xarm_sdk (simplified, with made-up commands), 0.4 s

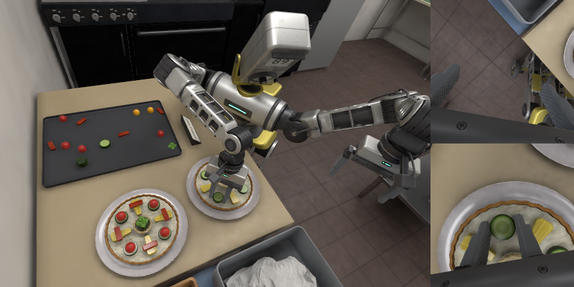R 419 123 40, 24 5 -97, 21 -98 1, 33. L 292 413 235, 0 0 -100, 0 -100 0, 110. Base. Camera 772 232 675, -61 -27 -74, -54 83 14
right.set_servo_cartesian([418.9, 123.4, 40.1, 179.7, -14.2, 12.3])
right.set_gripper_position(255)
left.set_servo_cartesian([291.8, 412.8, 234.6, -179.9, -0.1, 0.1])
left.set_gripper_position(850)
base.move(0.0, 0.0, 0.0)

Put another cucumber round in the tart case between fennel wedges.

right.set_servo_cartesian([418.9, 123.5, 35.9, 179.7, -14.2, 12.3])
right.set_gripper_position(324)
left.set_servo_cartesian([291.9, 412.5, 234.6, -179.9, -0.1, 0.1])
base.move(0.1, -0.2, 0.0)
